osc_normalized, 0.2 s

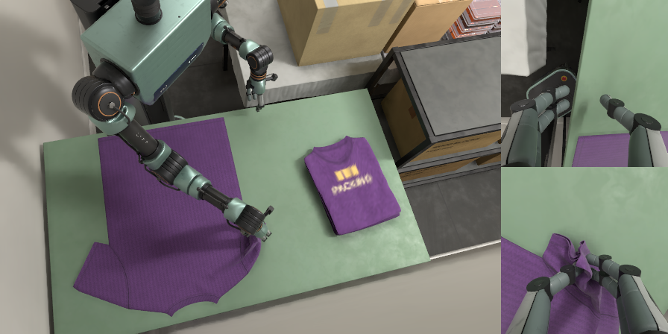R 589 -177 44, 14 16 -98, 98 -14 12, 1, tips 0 -9 144, 12 9 145, -12 9 145. L 283 232 47, 13 -16 -98, 81 -55 20, 45, tips 0 32 145, 12 -30 147, -12 -30 147. Base. Camera 611 -436 1364, -13 31 -94, 81 58 8

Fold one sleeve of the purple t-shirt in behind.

[-0.016, -0.031, 0.039, 0.057, -0.041, -0.001, 0.99, 0.000, 0.000, 0.000, 0.000, 0.000, 0.000, 0.000, 0.000, 0.000, 0.000, 0.000, 0.000, 0.000, 0.000, 0.000, 0.28, 0.000, 0.000, 0.000, 0.000, 0.000, 0.000, 0.000, 0.000, 0.000, 0.000, 0.000, 0.000]
